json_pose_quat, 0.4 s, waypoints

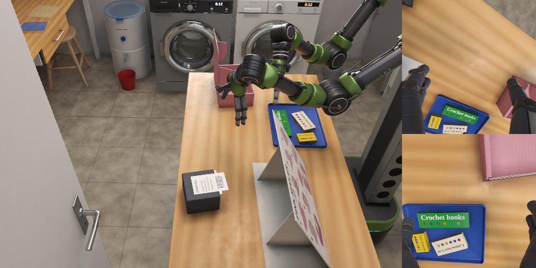R 555 99 111, 16 6 -99, 8 -100 -5, 126, tips 0 -95 132, 12 94 134, -12 96 133. L 720 280 165, 10 -2 -99, 41 -91 6, 126, tips 0 75 146, 12 -74 147, -12 -74 147. Base. Camera 794 1318 1025, 3 -72 -69, -100 -4 0
{"right": {"position": [0.555, 0.099, 0.111], "rotation": [0.029, -0.996, -0.038, -0.081], "gripper": 0.126, "thumb": [0.000, -0.095, 0.132], "index": [0.012, 0.094, 0.134], "middle": [-0.012, 0.096, 0.133]}, "left": {"position": [0.720, 0.280, 0.165], "rotation": [0.019, 0.976, 0.210, 0.047], "gripper": 0.126, "thumb": [0.000, 0.075, 0.146], "index": [0.012, -0.074, 0.147], "middle": [-0.012, -0.074, 0.147]}, "base": [0.000, 0.000, 0.000]}

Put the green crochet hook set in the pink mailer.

{"right": {"position": [0.497, 0.183, 0.071], "rotation": [0.003, -0.998, -0.020, -0.061], "thumb": [0.000, -0.097, 0.131], "index": [0.012, 0.095, 0.133], "middle": [-0.012, 0.095, 0.133]}, "left": {"position": [0.726, 0.340, 0.185], "rotation": [0.002, 0.966, 0.257, -0.003], "thumb": [0.000, 0.074, 0.146]}}
